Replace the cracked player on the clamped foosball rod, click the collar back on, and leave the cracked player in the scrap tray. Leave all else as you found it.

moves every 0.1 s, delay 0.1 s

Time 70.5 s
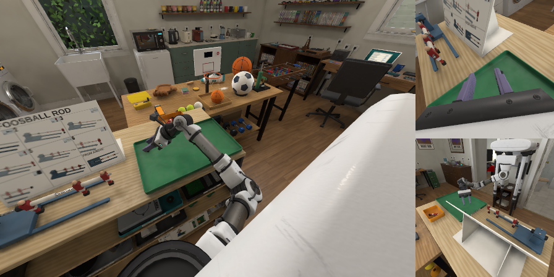C543 R431620369418558502503500600042e538624309

R497525522500509500500
R492522512
R492516505
R495508501
R498503500
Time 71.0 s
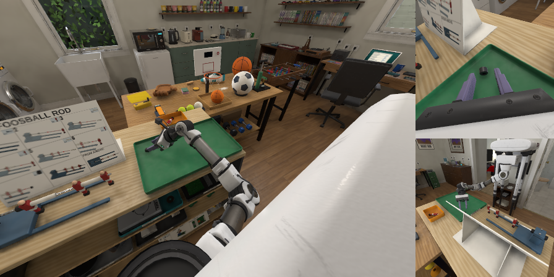C543 R429629375419558509511501599042e536628309

hold
hold
R497502499
R494506499
R489511498
R486514498500500500492
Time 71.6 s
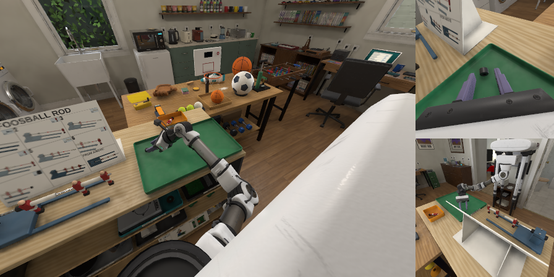C543 R427631375419558509511500599042e535628309

R487513498
R490509500
R496504501
hold
R500501500
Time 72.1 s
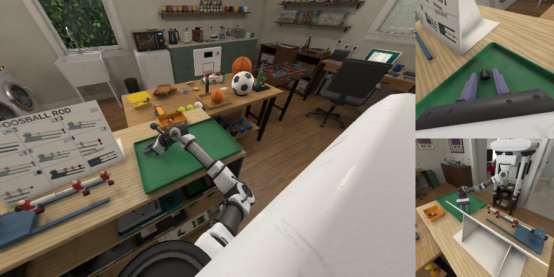C543 R422635374419558509511500599034e532630309

R500500500501501500466
hold
R500500500500500500500
hold
hold
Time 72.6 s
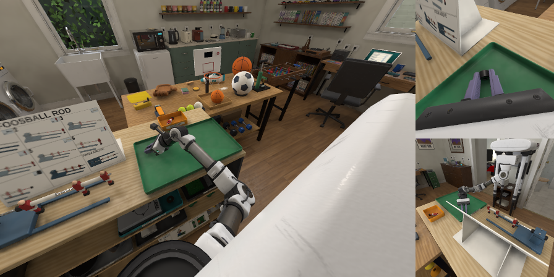C543 R422635374419558509511500599020e532630309

hold
R500494500
R500486499e499496504
R500475496500498500500
R499468490500496500500
R498468476500489500500
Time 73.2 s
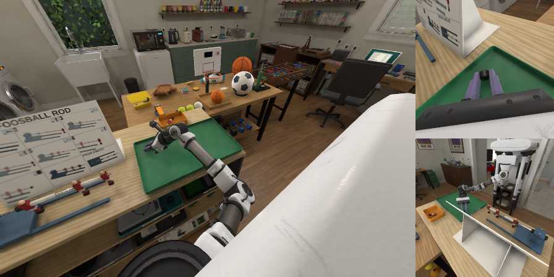C543 R422629373419558508510500600020e533627311

R496474461500483500500
R495482450500478500500
R495488445500475500500
R495491443499474500500
R493493444499475500500
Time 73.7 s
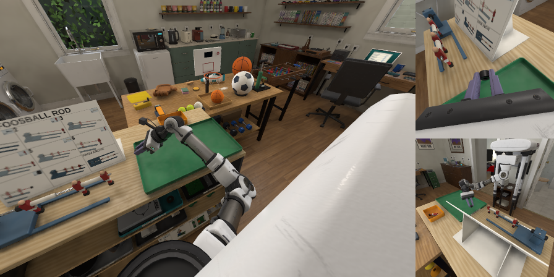C543 R420618352420558482478500597020e532624313

R489497450499479500500
R486501458499484500500
R485503471499490500500
R487504483
R492503493
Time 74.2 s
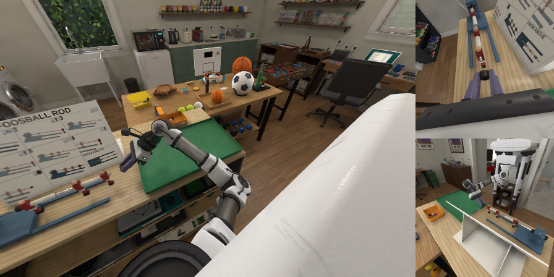C543 R415617332429558460452501587020e528624316

hold
hold
hold
R497500499
R493500497
R489501495
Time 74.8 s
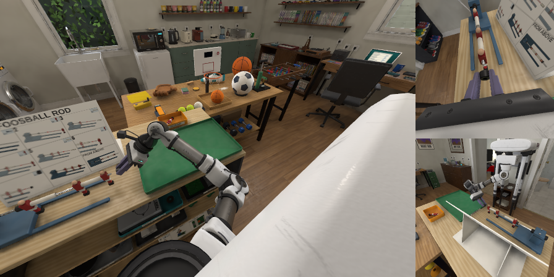C543 R413618330429557460452501587020e526625316

R488501495
R489500495
R492499495
R495500497
R498500499
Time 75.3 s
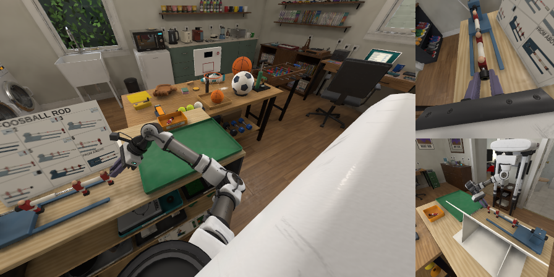C543 R408618328429558460452501588020e524624317

hold
hold
hold
hold
hold
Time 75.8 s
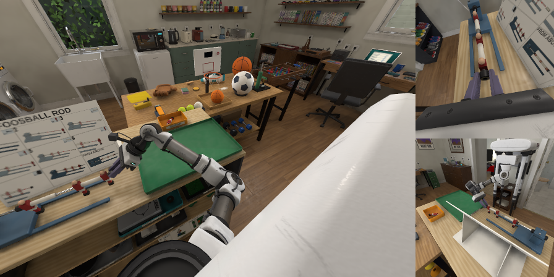C543 R407618328429558460452501587020e524624317

hold
hold
hold
hold
hold
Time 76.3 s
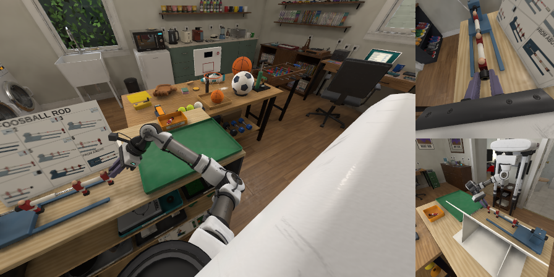C543 R407618328429558460452501587020e524624317

hold
hold
hold
hold
hold
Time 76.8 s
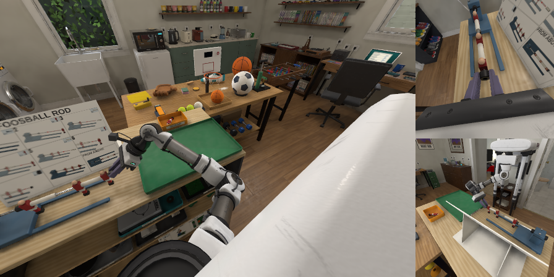C543 R407618328429558460452501587020e524624317

R495500497
R488500494
R480500489
R476500487
R476500487501500500500
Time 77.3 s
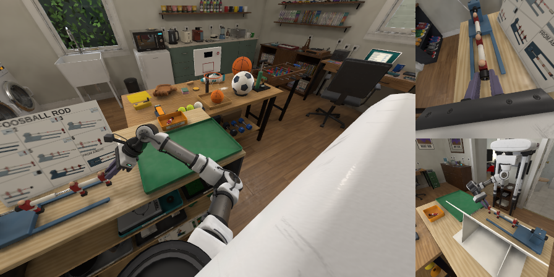C543 R403618325429558460451501587020e521624319

R479500489
R484500491
R488500493
R491500495
R489500494
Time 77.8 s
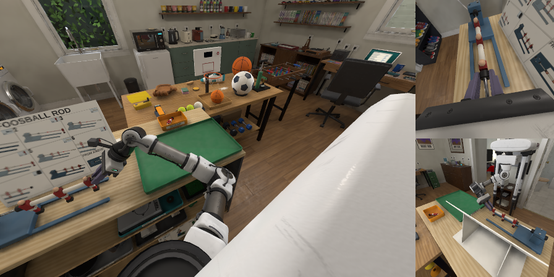C543 R395618321429559460451500587020e516622322

hold
R491500494
hold
hold
R494500495
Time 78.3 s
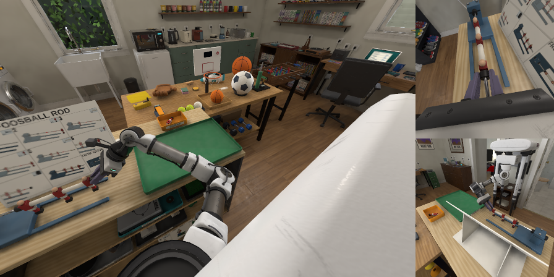C543 R394618321430559461451500587020e514622322

R497500497
R500500500
R503500501
R503500501
R502500501
